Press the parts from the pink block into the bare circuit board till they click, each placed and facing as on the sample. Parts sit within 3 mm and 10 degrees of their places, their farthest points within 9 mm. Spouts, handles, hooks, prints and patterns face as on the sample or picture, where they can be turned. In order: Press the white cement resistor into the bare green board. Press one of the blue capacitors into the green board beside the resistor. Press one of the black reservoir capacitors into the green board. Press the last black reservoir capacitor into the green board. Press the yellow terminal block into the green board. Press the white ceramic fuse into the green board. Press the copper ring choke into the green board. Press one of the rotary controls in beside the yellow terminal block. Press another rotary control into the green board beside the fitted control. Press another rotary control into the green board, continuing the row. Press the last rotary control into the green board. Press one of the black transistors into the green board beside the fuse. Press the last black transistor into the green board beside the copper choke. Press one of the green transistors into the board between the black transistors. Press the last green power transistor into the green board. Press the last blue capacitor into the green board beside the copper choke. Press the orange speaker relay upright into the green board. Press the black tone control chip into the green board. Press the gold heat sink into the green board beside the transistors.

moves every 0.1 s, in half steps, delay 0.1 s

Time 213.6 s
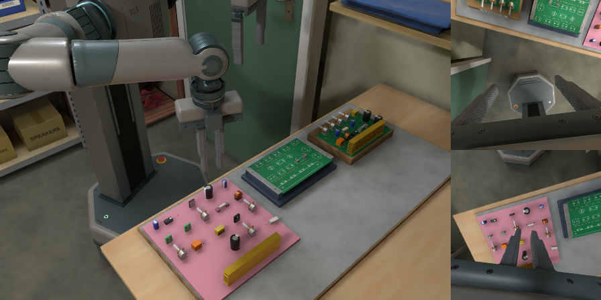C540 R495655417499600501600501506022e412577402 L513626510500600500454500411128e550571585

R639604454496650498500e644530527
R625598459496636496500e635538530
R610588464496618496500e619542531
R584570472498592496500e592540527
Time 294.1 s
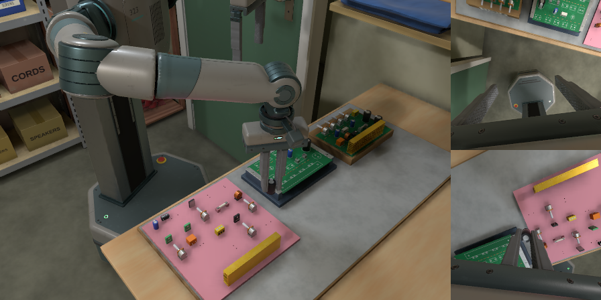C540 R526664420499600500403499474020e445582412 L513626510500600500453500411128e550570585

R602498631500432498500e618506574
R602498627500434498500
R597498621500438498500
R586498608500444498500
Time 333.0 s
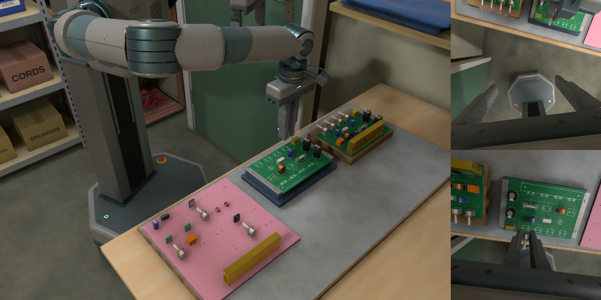C540 R537666466500600500423500436016e464581425 L513626510500600500453500412128e550570585

hold
R498506502
R498514502
R498524502
R498530502
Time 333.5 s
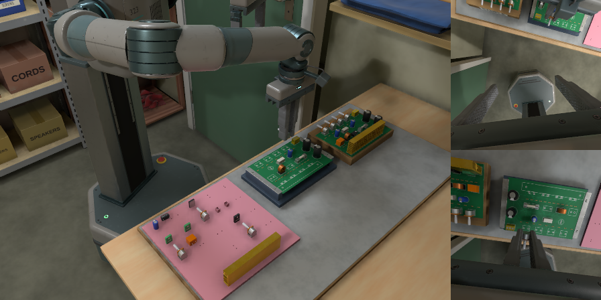C540 R537668467500600500423500436016e465582425 L513626510500600500453500411128e550570585

R500532502
R498528502
R498522500
R498516500
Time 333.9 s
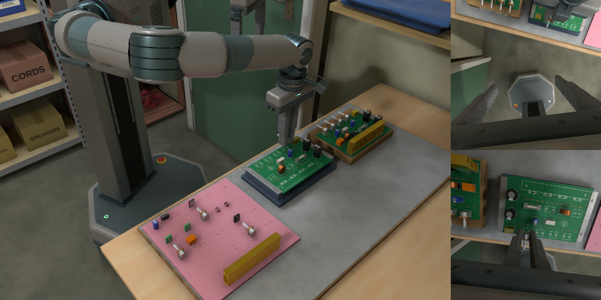C540 R537673467500600500423500436016e466585425 L513626510500600500453500411128e550570585

R498512500
R500510502e508506505
R500510502e506502506
R500508502e508506505
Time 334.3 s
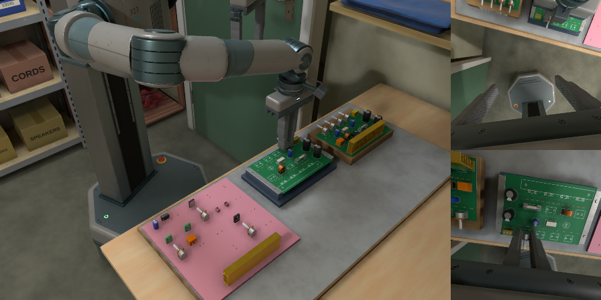C540 R537676467500600500423500436016e466586425 L513626510500600500453500411128e550570585

Re506506504
hold
hold
hold
R498508502
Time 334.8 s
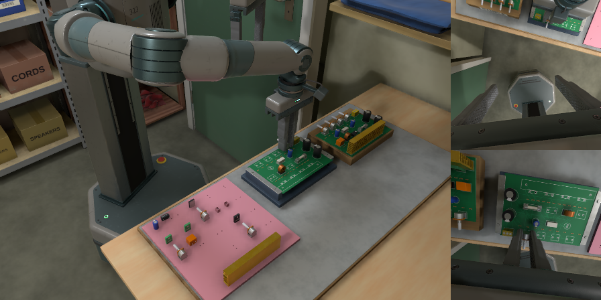C540 R537676467500600500423500436016e466586426 L513626510500600500453500412128e550570585

R498516502
R498522502
R498526502
R498530502
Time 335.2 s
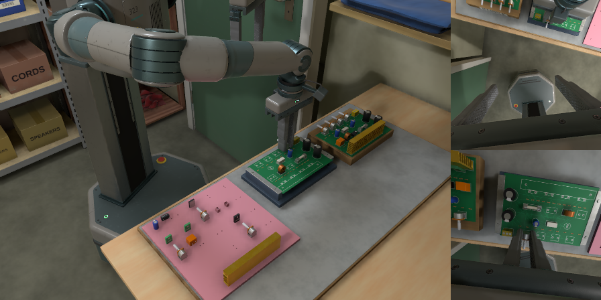C540 R537676466500600500423500436016e466586425 L512626510500600500453500412128e550570585

R498532502
hold
hold
R498518502
R498506502
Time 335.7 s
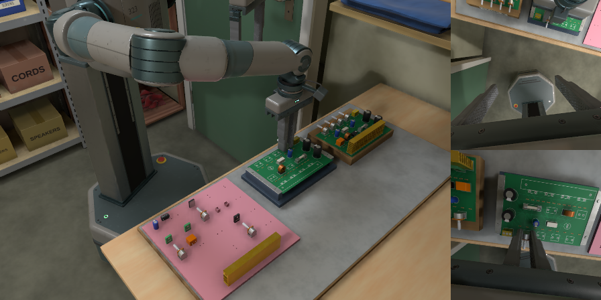C540 R537676466500600500423500436016e466587426 L512626510500600500453500411128e550571585

R498502502
R498500502500500500510
R498500502500500500508
hold
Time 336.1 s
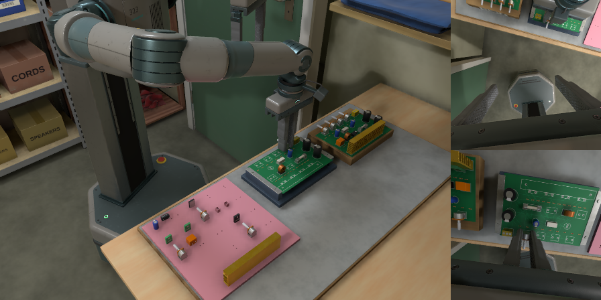C540 R537676466500600500423500436016e466586425 L513626510500600500453500411128e550571585

hold
R498494502
R498484502
R498472500
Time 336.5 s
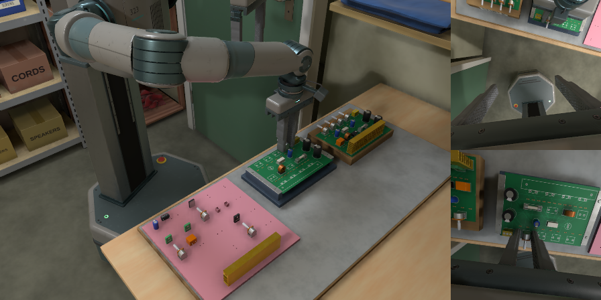C540 R537677467500600500423500436024e466586425 L513626510500600500453500411128e550570585

R496456496
R493444486
R486448469
R478462447
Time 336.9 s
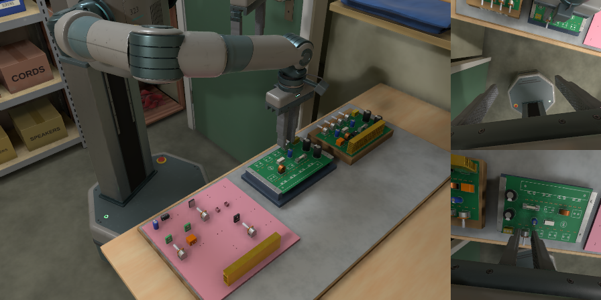C540 R537670465500600500423500436024e463582424 L513626510500600500453500412128e550570585

R468478418
R458488393500500500505e436502453
R448496369e422506446
R441498354
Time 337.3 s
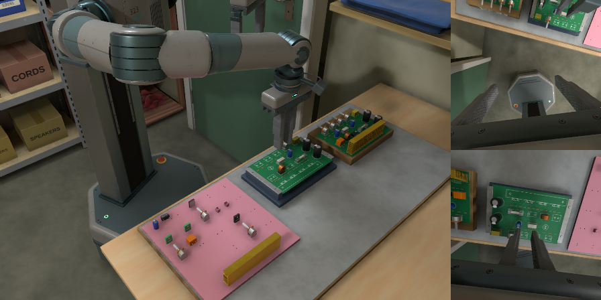C540 R532666452500600500424500436029e453582417 L513626510500600500453500412128e550570585

R438498346
R436500342
R438508344
R439518350
